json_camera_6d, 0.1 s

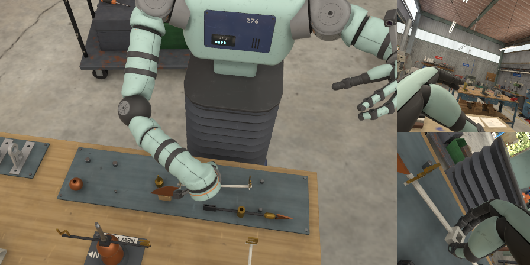R 46 149 1086, 26 60 76, 5 -79 61, 19, tips 12 22 104, 20 53 106, 6 54 105. L 239 -56 590, -93 34 11, -7 -46 89, 81, tips 13 10 103, 18 -89 104, 3 -89 105. Base. Camera 997, 0 -61 -79
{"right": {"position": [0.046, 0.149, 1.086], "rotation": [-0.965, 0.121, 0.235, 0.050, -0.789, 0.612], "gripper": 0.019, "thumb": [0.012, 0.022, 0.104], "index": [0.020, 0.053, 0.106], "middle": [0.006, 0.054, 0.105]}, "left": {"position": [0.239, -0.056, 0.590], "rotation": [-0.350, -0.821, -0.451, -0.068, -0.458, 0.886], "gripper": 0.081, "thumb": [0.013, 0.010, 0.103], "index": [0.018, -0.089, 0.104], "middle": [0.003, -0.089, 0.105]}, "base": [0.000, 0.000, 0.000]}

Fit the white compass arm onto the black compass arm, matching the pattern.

{"right": {"position": [0.035, 0.128, 1.047], "rotation": [-0.964, 0.118, 0.237, 0.053, -0.790, 0.611], "gripper": 0.004, "thumb": [0.014, 0.037, 0.100], "index": [0.019, 0.044, 0.103], "middle": [0.005, 0.050, 0.103]}, "left": {"position": [0.239, -0.057, 0.591], "rotation": [-0.352, -0.820, -0.451, -0.067, -0.459, 0.886], "gripper": 0.081, "thumb": [0.013, 0.010, 0.103], "index": [0.018, -0.089, 0.104], "middle": [0.003, -0.089, 0.105]}, "base": [0.000, 0.000, 0.000]}
